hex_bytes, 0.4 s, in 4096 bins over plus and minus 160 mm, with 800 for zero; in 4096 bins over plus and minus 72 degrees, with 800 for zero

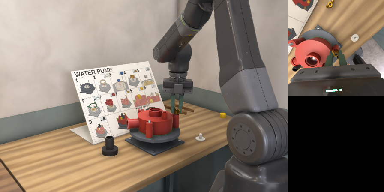R 131 353 1023, 0 100 0, 100 0 -4, 16. Base. Camera 484, 0 28 96, 100 -1 0

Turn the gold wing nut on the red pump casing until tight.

8007FC8077FD8009F9FFF800800800
